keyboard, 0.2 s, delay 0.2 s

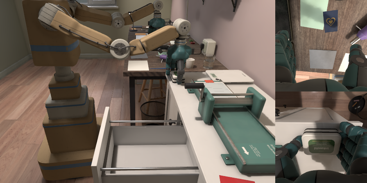R 222 433 1001, 1 100 0, -1 0 100, 91, tips 0 -59 180, 43 57 183, 14 57 183, -14 57 183, -43 57 183. L 152 377 1594, 0 100 0, 15 0 -99, 156, tips 0 97 180, 43 -93 183, 14 -93 183, -14 -93 183, -43 -93 183. Camera 1260, 0 47 88, 100 0 0

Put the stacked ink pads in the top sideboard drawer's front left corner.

R> a4 r9 s12 k1 q4 l3 x14
